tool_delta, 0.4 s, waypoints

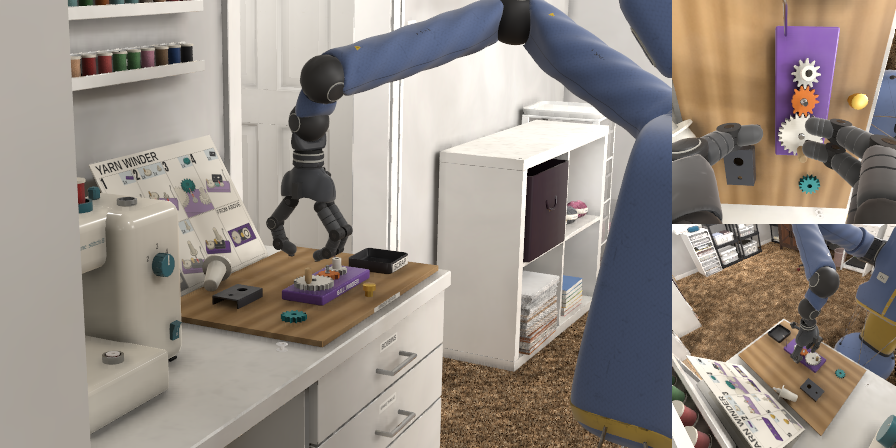R -54 557 2048, -2 100 1, 88 2 -48, 48, tips 0 -37 161, 15 34 160, -15 34 160. Camera 1426, 0 23 97, 100 0 0

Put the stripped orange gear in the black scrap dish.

R538528520498499501499t500501497i500500499m500500500
